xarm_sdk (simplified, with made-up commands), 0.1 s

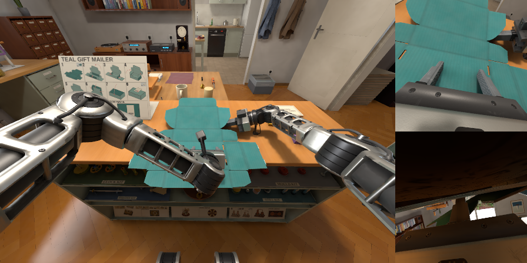R 617 -118 18, 17 90 -39, -98 18 0, 0. L 458 -30 18, 84 -2 -54, -3 -100 0, 80. Base. Head 0 42. Camera 122 0 414, 74 0 -67, 0 -100 0
right.set_servo_cartesian([617.3, -118.3, 18.0, -179.7, 66.9, -100.4])
right.set_gripper_position(0)
left.set_servo_cartesian([458.1, -29.7, 17.5, 179.8, -57.6, -1.4])
left.set_gripper_position(615)
base.move(0.0, 0.0, 0.0)
head.move(0.1, 41.9)

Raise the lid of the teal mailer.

right.set_servo_cartesian([618.4, -118.0, 18.9, -180.1, 67.0, -100.7])
left.set_servo_cartesian([455.4, -27.7, 5.8, 180.1, -55.9, -1.7])
head.move(0.2, 41.8)
